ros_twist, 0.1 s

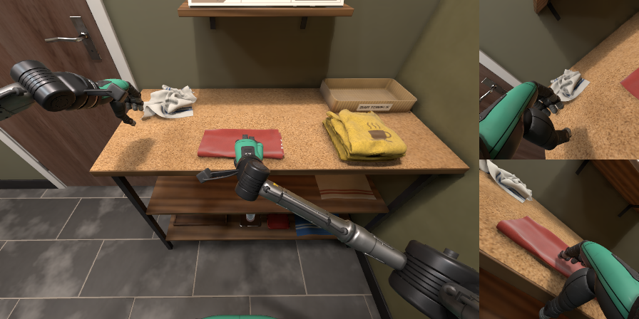R 568 -7 804, 41 0 -91, 91 2 41, 95, tips 15 -9 124, 21 98 126, 4 103 126, -12 104 122, -28 100 104. L 614 287 943, 28 -3 -96, -96 9 -28, 35, tips 15 -22 125, 21 -72 125, 4 -72 125, -12 -73 122, -28 -75 109. Base. Head 0 38. Camera 158 0 1257, 68 0 -74, 0 -100 0

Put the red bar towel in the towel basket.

right_twist: {linear: {x: 0.000, y: -0.006, z: -0.034}, angular: {x: 0.00, y: 0.00, z: 0.00}}
right_gripper: {position: 0.096}
right_thumb: {thumb_x: 0.000, thumb_y: 0.000, thumb_z: 0.000}
right_index: {index_x: 0.000, index_y: 0.000, index_z: 0.000}
right_middle: {middle_x: 0.000, middle_y: 0.000, middle_z: 0.000}
right_ring: {ring_x: 0.000, ring_y: 0.000, ring_z: 0.000}
right_little: {little_x: 0.000, little_y: 0.000, little_z: 0.000}
left_twist: {linear: {x: 0.000, y: 0.000, z: 0.000}, angular: {x: 0.00, y: 0.00, z: 0.00}}
left_gripper: {position: 0.035}
left_thumb: {thumb_x: 0.000, thumb_y: 0.000, thumb_z: 0.000}
left_index: {index_x: 0.000, index_y: 0.000, index_z: 0.000}
left_middle: {middle_x: 0.000, middle_y: 0.000, middle_z: 0.000}
left_ring: {ring_x: 0.000, ring_y: 0.000, ring_z: 0.000}
left_little: {little_x: 0.000, little_y: 0.000, little_z: 0.000}
cmd_vel: {linear: {x: 0.000, y: 0.000}, angular: {z: 0.00}}
head: {pan: 0.00, tilt: 0.00}
